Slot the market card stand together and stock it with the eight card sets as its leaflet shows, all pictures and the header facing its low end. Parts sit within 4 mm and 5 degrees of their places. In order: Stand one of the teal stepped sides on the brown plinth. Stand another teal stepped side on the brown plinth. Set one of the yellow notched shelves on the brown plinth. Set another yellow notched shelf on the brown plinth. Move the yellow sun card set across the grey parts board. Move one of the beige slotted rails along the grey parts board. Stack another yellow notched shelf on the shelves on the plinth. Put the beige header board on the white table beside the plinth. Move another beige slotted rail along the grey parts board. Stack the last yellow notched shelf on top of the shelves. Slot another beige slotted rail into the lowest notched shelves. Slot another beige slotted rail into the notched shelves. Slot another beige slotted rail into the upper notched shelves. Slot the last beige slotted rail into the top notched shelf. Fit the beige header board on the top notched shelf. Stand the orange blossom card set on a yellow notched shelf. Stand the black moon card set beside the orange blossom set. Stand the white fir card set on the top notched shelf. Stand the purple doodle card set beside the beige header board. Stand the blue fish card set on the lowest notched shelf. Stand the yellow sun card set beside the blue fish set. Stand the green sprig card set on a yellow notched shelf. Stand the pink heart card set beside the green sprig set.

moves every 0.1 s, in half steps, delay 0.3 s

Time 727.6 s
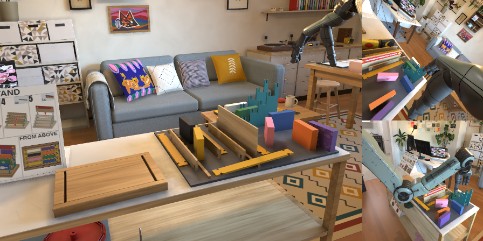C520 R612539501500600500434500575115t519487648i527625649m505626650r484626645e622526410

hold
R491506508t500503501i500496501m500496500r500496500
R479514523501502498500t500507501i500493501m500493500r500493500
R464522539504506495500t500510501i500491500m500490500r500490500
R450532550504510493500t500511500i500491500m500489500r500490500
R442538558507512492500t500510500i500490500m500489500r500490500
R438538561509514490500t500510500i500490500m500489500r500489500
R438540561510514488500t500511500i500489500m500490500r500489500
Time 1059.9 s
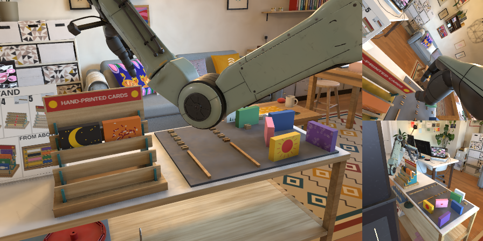C520 R465533464531593518476489597017t519531648i520583650m508552589r487549579e513539393

R506498502 B481501440
B482501442
B483501447
R497500497 B485501453
B487501461
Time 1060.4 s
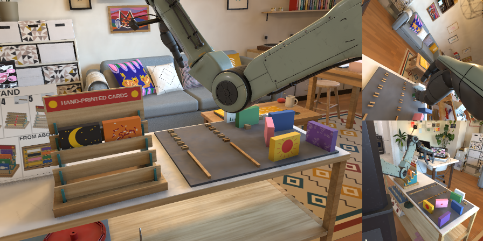C520 R503533495534594510499490599017t519531648i520583650m508552589r487549579e534539415

R497500497 B490501471
B494500481
hold
R494500498
hold
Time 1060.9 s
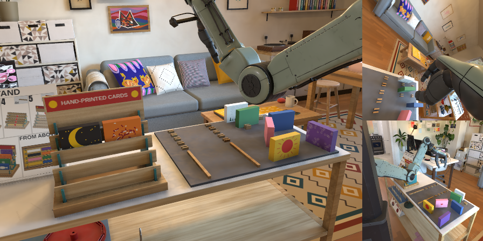C520 R529534509535594505512490599017t519531648i520583650m508552589r487549579e549539425

hold
hold
hold
hold
R510514515499488502500t500497500i499502500
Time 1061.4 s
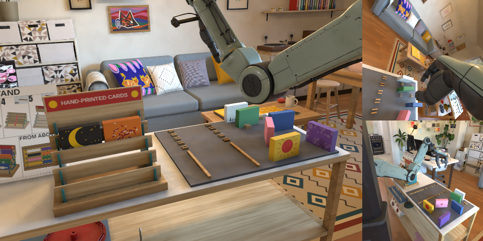C520 R529534509535593506512489599017t519531648i520583650m508552589r487549579e549539425

R523528529498474506500t500493500i499506500
R531538538500460508500t500490500i499509500
R531540542502452509500t500489500i499510500
R530540540504448509500t501489500i500511500
R529536536505446510500t500489500i500511500
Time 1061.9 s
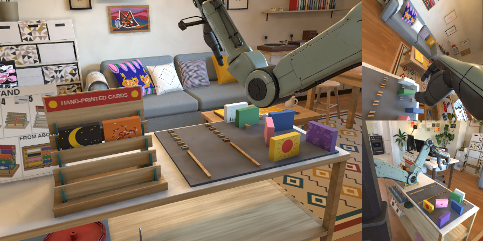C520 R532539515531595511494490599026t519524648i520588650m508552589r487549579e556544426

R528532533507446506500t500489500i500511500
R526532533507448504500t500489500i500511500
R525532530510448503500t500489500i500511500
R525532530512446503500t500489500i500510500
R525532528512446501500t500489500i500510500
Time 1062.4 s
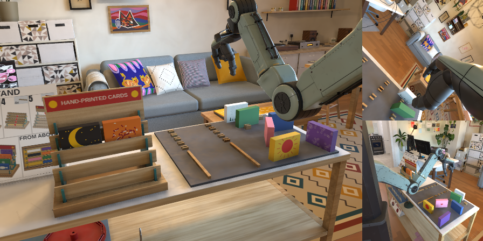C520 R539549525516595527448486584052t519507649i519606650m507552589r487549579e574553426

R525530530513448498500t500490500i500510499
R525530530516450496500t500491499i500508499
R523532529518450497500i500505499
R523534529519450493500
R525534530519450491500
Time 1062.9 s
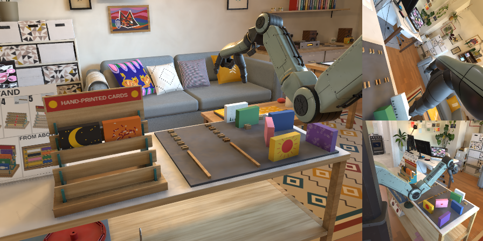C520 R545557534501591542414480546079t519490648i519623649m507552589r487549579e588555429

R525538530520452489500
R525540530522454490500
R525544530524456488500
R525546530525458486500
R519550526523464486500
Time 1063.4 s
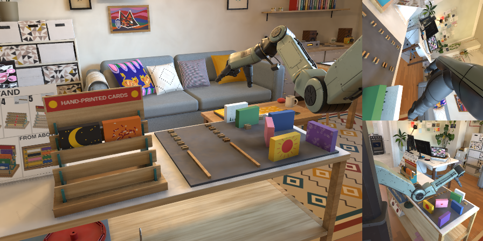C520 R551568543486582556401484498082t519487648i519625648m507552589r487549579e596549435

R517554522520470487500
R511550512513480491500
R505538504506492495500
R500522500
R500506500501500498500
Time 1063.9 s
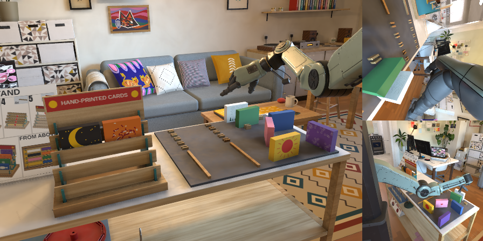C520 R556581550475572564406499465082t519487648i519625648m507552589r487549579e599541442

hold
hold
R498520499
R496540499
R496540499
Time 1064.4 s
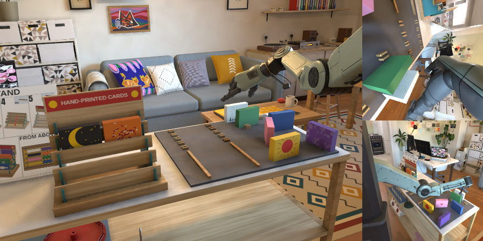C520 R556584551475572565407500464082t519487648i519625648m507552589r487549579e599541442

R498528499
R501514498
hold
hold
Rt500503501i500497501
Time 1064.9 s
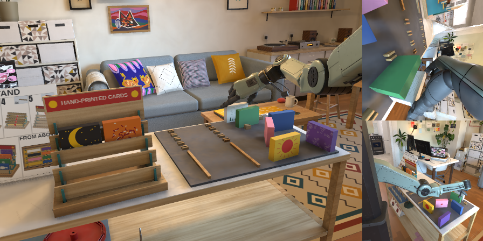C520 R555593550475572565407500464082t519487648i519625648m507552589r487549579e599541442

Rt500504501i500496501
Rt500504501i500496501
Rt500505501i500495501
Rt500505500i500493500
Rt500501501i500497501
Rt500511502i500489502m500500498r500500499
Rt500522503i501479503m501500496r500500496
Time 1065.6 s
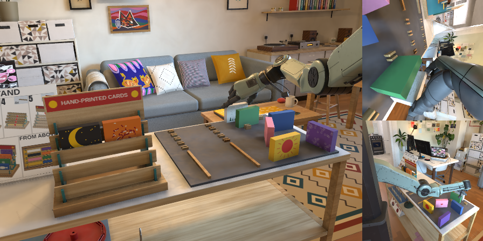C520 R555593550476572565407500464074t519492649i519619650m507552589r487549579e599541442

Rt501531503i501471503
Rm500500496r500500496
Rm500500496r500500497
Rm500500496r500500497
Rm500500496r500501497
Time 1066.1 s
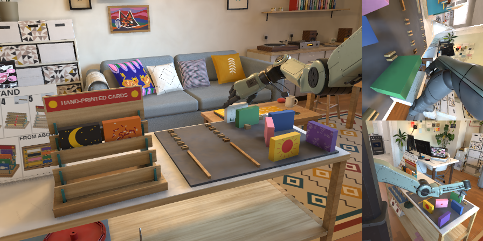C520 R555593550476572565407500464071t519494649i519617650m508552586r487549576e599541442

hold
Rm500500496r500501497
R500494500
R500486500m500501497r500501497
R500472500
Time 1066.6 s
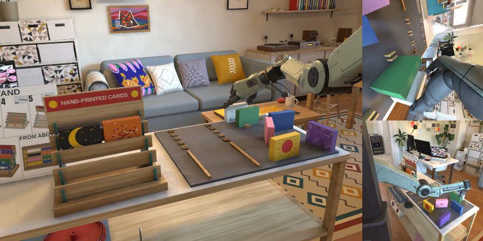C520 R555593550475572565407500464071t519495649i519617650m508552580r487550571e599541442

R500460500
R500456500
R498462499
R498474499
R500488500
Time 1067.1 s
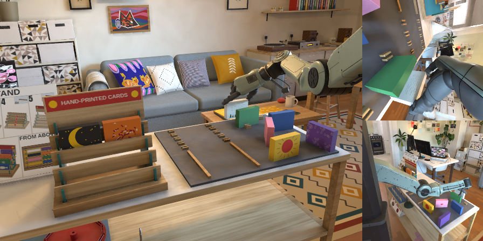C520 R555586550476572565407500465071t519495649i519617650m508553576r487551568e599541442

hold
hold
hold
R495476494
R490450491
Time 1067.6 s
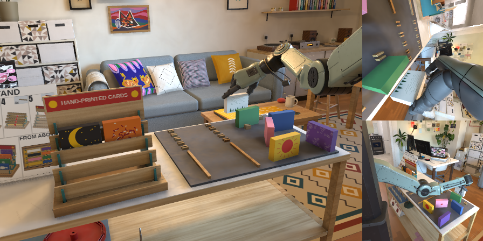C520 R555581550476572565407500464071t519495649i519617650m508553576r487551568e599541442

R475434478
R459428463
R443432452
R434440448
R429452442
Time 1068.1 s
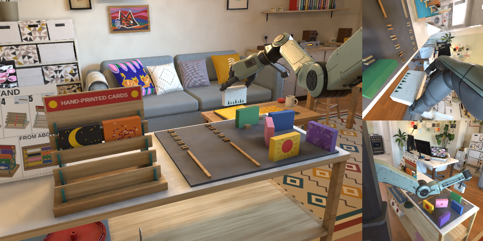C520 R550568546476572565406500465071t519495649i519617650m508553576r487551568e596544440

R426458439
R425464436
R425466436
R423468436501498502500
R423470436
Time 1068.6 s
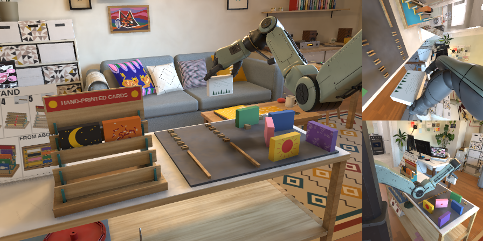C520 R530555529476572565406501465071t519495649i519617650m508553576r487551568e586551432

R423470434
R423470434
R423472436
R425470436
R423470436
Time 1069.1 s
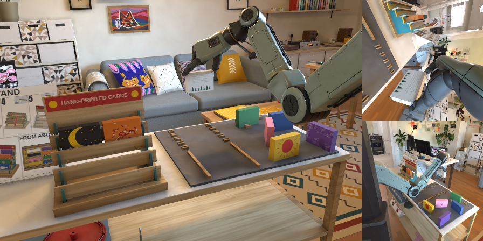C520 R509546511475571565407500464071t519495649i519617650m508553576r487551568e575555425

R423470436500498500500
R423468434
R425470435
R423470436
R423470436t499528503i502472503m500501499r499501499
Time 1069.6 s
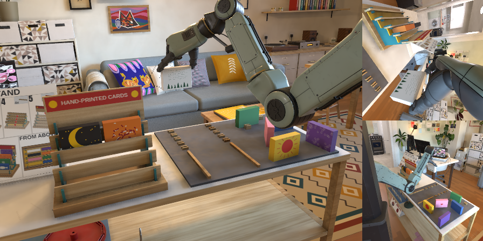C520 R487538493475571565407500464071t519495649i519617650m508553576r487551568e562554419

R423468434
R425470435
R425470435501498502500
R423470434
R423470436
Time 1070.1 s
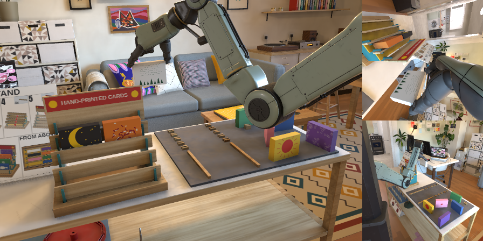C520 R465530475475572565407500464072t519494649i520617651m508554575r486552567e547550412

R423468436
R423470434
R423474434
R423478434
R423482434t501529503
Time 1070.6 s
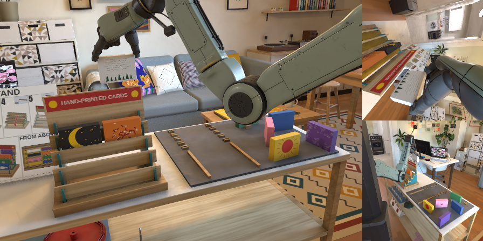C520 R446522459474571565407500463072t519494649i520617651m508554575r486552567e535544405

R425498435
R434522441
R460558465
R487588488
R500594500
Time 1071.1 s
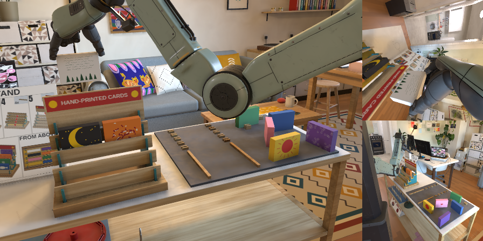C520 R423521439474571565407500463072t519494649i520617651m508554575r486552567e521536392

R503580503
R502566501
R501556498500498500500
R501544498
R502536501
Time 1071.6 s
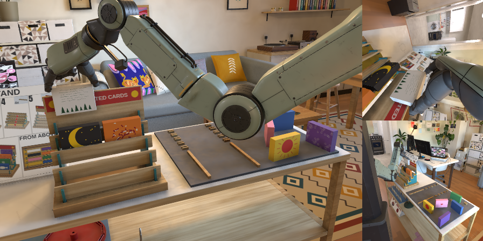C520 R421543437474571565407500463072t519494649i520617651m508554575r486552567e528547388

R502522501t502529503
hold
hold
hold
hold
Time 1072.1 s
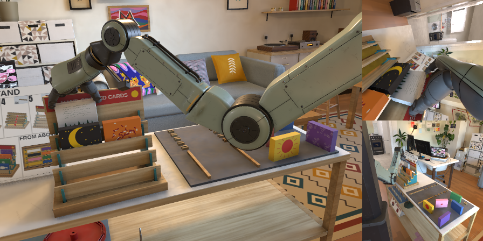C520 R421551437473571565407500462072t520494649i520617651m508554575r486552567e531551387

hold
R500496500
hold
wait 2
R502504501502502501500
R504510501
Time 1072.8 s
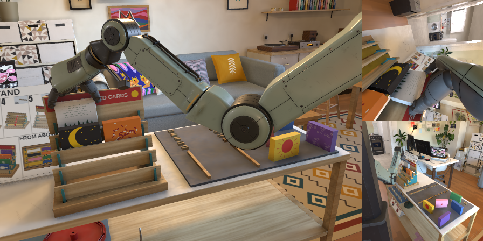C520 R421551437473571565407500462072t520494649i520617651m508554575r486552567e531551387

R502516501
R500522500
R501524498
R501520498
R500514500
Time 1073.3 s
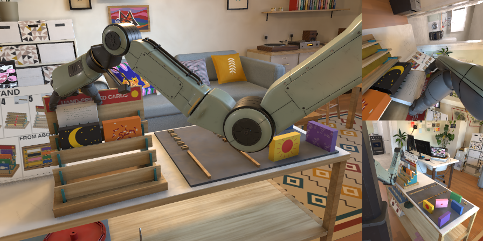C520 R421554438474570566407500463072t520494649i520617651m508554575r486552567e533552386

R500508500
hold
hold
hold
Rt500514502i500486502
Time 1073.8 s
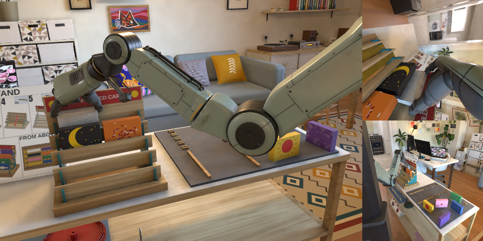C520 R421558438474570566407500463072t520494649i520617651m508554575r486552567e534554386

Rt501500500i500499500
R502500501t500499500i500501500
hold
Rt499500500
Ri500499500
Rt500498499i500503499
hold
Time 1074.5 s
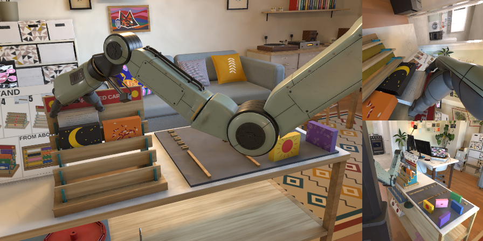C520 R421558438474570566407500463077t520491649i520620650m508554575r486552567e534554386

hold
Rt500498500i500502500m500499505r500498505
Ri500502500m500498509r501497507
Rt499498500m500499510r501498509
Ri500501500m500500507r500499507
Rt500499500m500500505r500500505
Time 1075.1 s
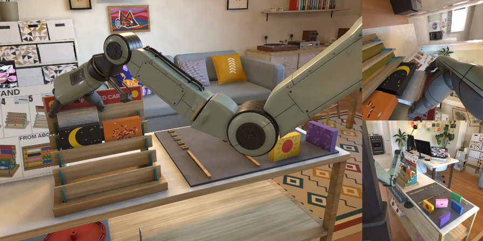C520 R421558438474570566407500463081t520489648i519624649m508553578r486550570e534554386

Rr500500503
Rm500500502
hold
hold
R500480500
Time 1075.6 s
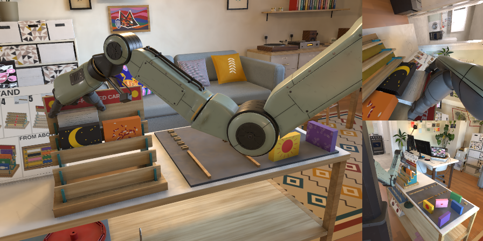C520 R421558438474570566407500463081t520487647i520623649m508552589r487549579e534554386

R500462500
R500454500
R501458498
R500474500
hold
R500500500
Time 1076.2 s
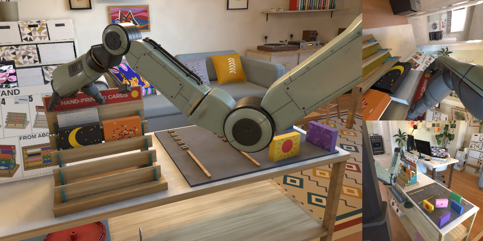C520 R421550438474570566407500463082t520487647i520623649m508553589r487549579e531551387

hold
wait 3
R500502500
hold
hold
hold
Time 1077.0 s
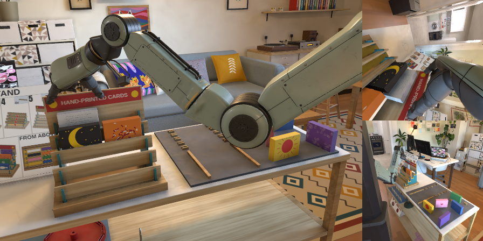C520 R421548438474570566407500463082t520487647i520623649m508553589r487549579e531550387

R506476500498502499500
R516454503498504501500
R543446510494508505500
R572452517490510505500
R590470520488512505500
R600490523489514503500
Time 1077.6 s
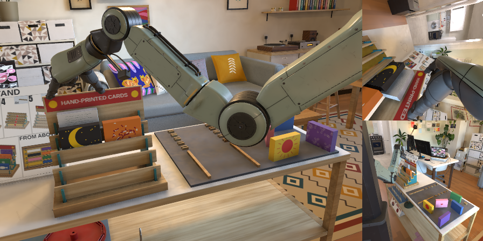C520 R424542438475571565406498465082t520487647i520623649m508553589r487549579e531549388

R602504523489516503500
R602510523486518504500
R602516523486518504500
R601520525486518504500
R601522525486520504500
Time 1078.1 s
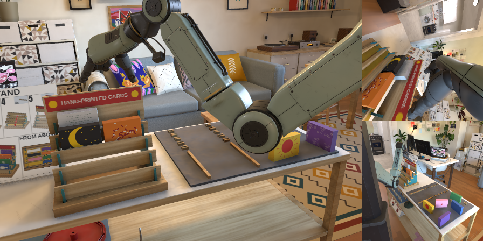C520 R450537443478577561403490478082t520487647i520623649m508553589r487549579e543559392

R600522523484522504500
R600522523484524504500
R600522523484524504500
R602522523485524502500
R601520525485526502500
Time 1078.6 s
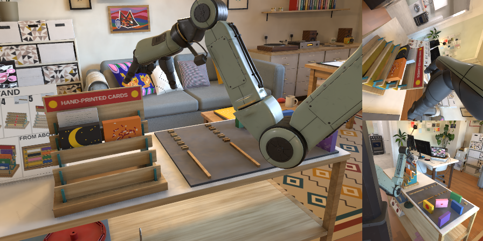C520 R479543450484583553402482498082t520487647i520623649m508553589r487549579e559568393

R599520525487526502500
R600522523487526502500
R602522523485526502500
R602522523485528500500
R600522523488528499500
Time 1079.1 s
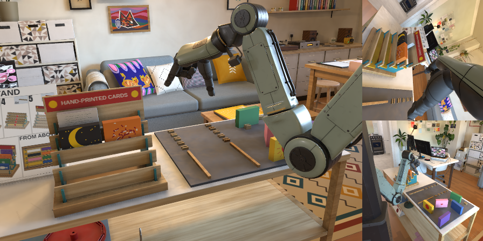C520 R507549456491589544405479523082t520487647i520623649m508553589r487549579e574574392

R599522525488528499500
R601522525488528499500
R602522523490528499500
R602520523490528499500
R600522523490526497500
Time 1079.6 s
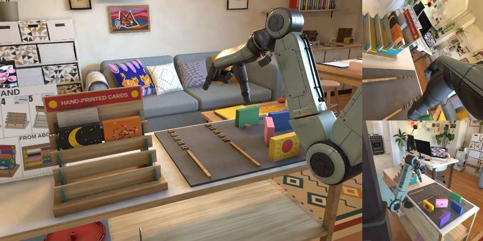C520 R535555462500594534415482549082t520487647i520623649m508553589r487549579e586578391

R600522523490526497500
R602522523491526495500
R602522523491524495500
R602522523493524496500
R600524523493524496500
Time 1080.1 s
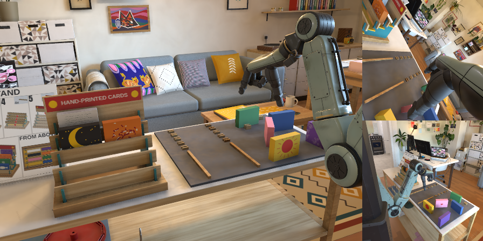C520 R563561467507597524430488570082t520487647i520623649m508553589r487549579e595579390

R600524523493522494500
R600526523495520494500
R598530522495520494500
R594536521495518494500
R588538519497514495500
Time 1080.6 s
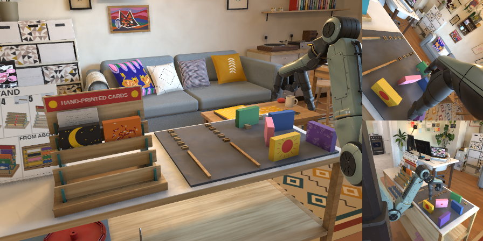C520 R591567474514598515446495584082t520487647i520623649m508553589r487549579e603579390

R566542515499512496500
R545544511499510498500
R526542505
R510536501501502498500
R502522501
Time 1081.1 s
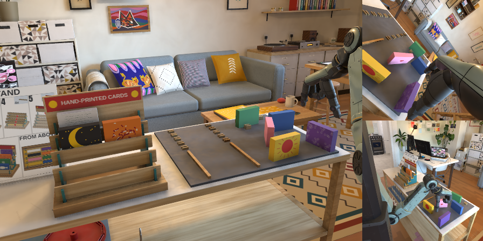C520 R614578478518598509458499591082t520487647i520623649m508553589r487549579e608580387

hold
hold
hold
R502522501
R502542501
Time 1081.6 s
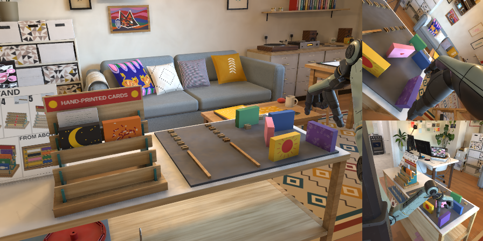C520 R616584479519598508459500591082t520487647i520623649m508553589r487549579e607581383

R502542501
R500530500
R500516500
R500504500
hold
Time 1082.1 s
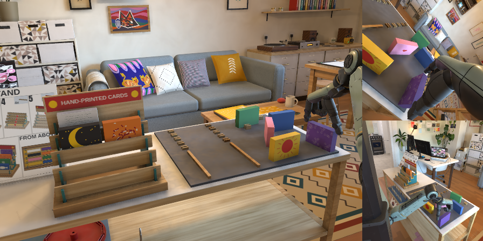C520 R616592479519598508460500591082t520487647i520623649m508553589r487549579e606582379

Rt500502501i500498501
Rt500505501i500495501
Rt500505501
Rt500505501i499500500
Ri500495501
Rt500514504i501483503m500500497r500500498
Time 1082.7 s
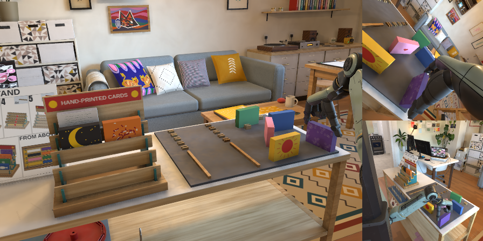C520 R616593479519598509459500591077t520490648i520619650m508553589r487549579e606582378

Rt500524504i501472503m500500496r500500496
Rt500528505i501472503
Ri501472502m500500496r500500497
Rm500500496r500500497
Rm500500496r500500497
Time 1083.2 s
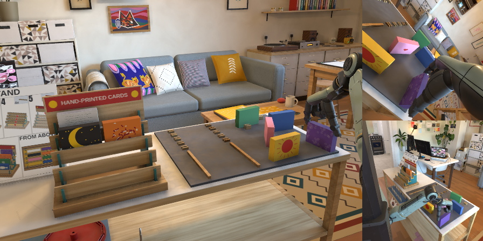C520 R616593479519598508459500591073t520493649i519616651m508553586r487549576e606582378

Rt501528504m500500496r500501497
Ri502474502m500500496r500501497
R500498500
R500490500i501474502m500501497r500501497
R500478500
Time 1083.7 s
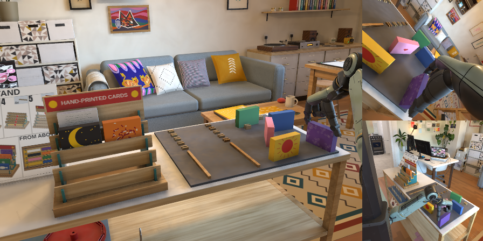C520 R616593479519598508459500591073t520492649i519615651m508553579r487550571e606582378

R500466500
R500456500r500501498
R500458500
R500468500
R500482500
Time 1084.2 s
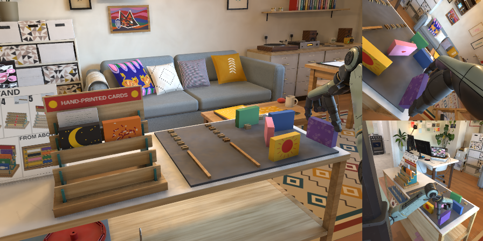C520 R616586479519598509459500591073t520492649i519615651m508554576r487551568e607581382

hold
hold
hold
R488480497500496500500
R473458492502492499500
R448448487506490500500
